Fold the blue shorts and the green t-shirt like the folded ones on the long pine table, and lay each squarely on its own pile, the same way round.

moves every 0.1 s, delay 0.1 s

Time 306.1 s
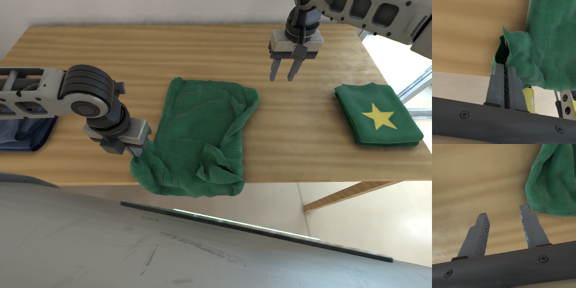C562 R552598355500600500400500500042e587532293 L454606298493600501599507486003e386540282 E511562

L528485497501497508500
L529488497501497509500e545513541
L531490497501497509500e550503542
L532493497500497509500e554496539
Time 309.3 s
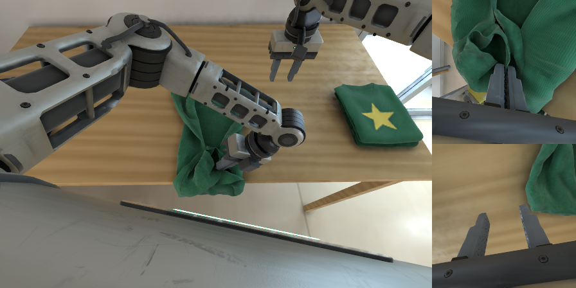C562 R552599355500600500400500500042e587532292 L506621294442581495581559506003e474546312 E511562

L497498500500500500513
L496498500
L497498500500500500505
L500497500
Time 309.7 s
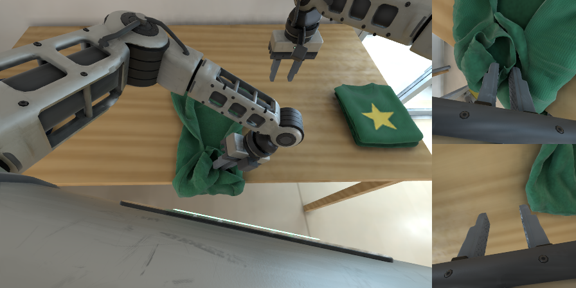C562 R552599355500600500400500500042e587533292 L505620294442581495581558506021e473546313 E511562

L505496500500500501503
L516494501
L525492502500500499504
L522487502500500496500
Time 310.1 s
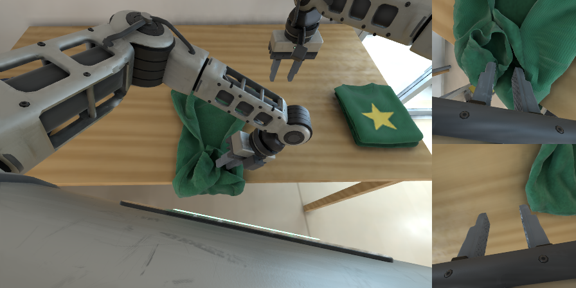C562 R552599355500600500400500500042e587533292 L510618294441581495581559506028e476546312 E511562

L513482502501500492504
L505473504501500488500
L502465505501500485504
L500466506501500485500e469474514
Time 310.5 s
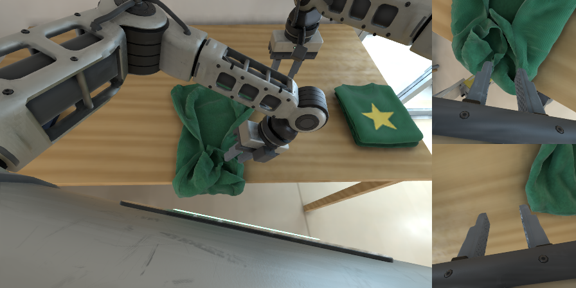C562 R552599355500600500400500500042e587533292 L515608296453588496588547507036e475541314 E511562

L498472507501500486500
L491479510501501488500
L483485514501501490500
L473488518500501491500
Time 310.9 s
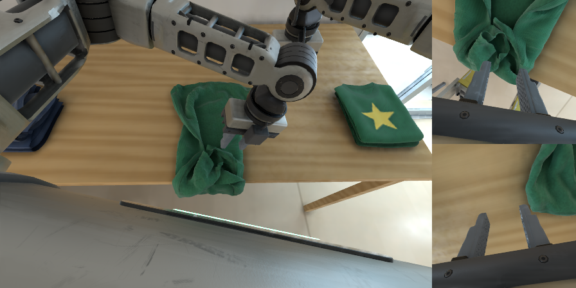C562 R552598355500600500400500500042e587532292 L512597299471596498596529506036e461532318 E511562

L466489521500502492504
L459489524500502492500
L455491526500502492500
L453493527500502492500
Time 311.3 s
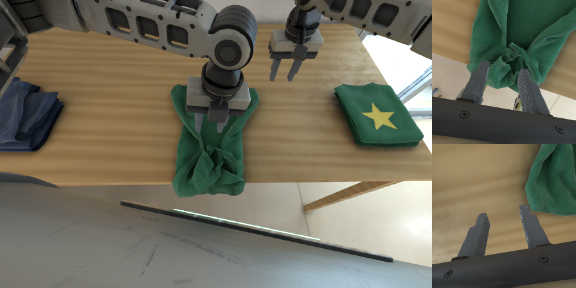C562 R552598355500600500400500500042e587532292 L497592309484599499599516504040e438528319 E511562

L454494528500502492500
L456495529501501492500e444495473
L459497529501501492503e453496472
L463500529500501495500e465500476
